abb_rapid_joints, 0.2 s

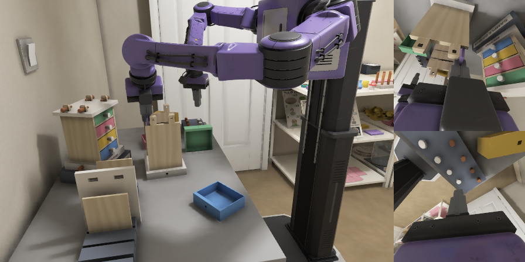R joints 105 45 55 125 62 88 -11, 365 -178 118, -8 -15 -98, 88 -48 0, 0. L joints 71 45 107 89 67 90 -72, 564 145 180, 4 -42 -91, 100 9 0, 4. Torso joints 790. Base. Camera 520 936 428, -12 -92 -36, -99 14 -3
T_ROB_R: MoveAbsJ [105.5,45.1,55.5,124.9,62.5,88.5,-10.8], vmax, fine, tool0;
T_ROB_R: g_MoveTo 0.0;
T_ROB_L: MoveAbsJ [70.6,44.9,107.4,88.6,67.2,89.6,-71.7], vmax, fine, tool0;
T_ROB_L: g_MoveTo 4.0;
Set_torso [790.3];
Set_base [0.0,0.0,0.0];

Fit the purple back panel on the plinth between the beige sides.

T_ROB_R: g_MoveTo 0.1;
T_ROB_L: MoveAbsJ [69.0,44.6,106.9,87.9,67.1,87.5,-71.7], vmax, fine, tool0;
T_ROB_L: g_MoveTo 0.0;
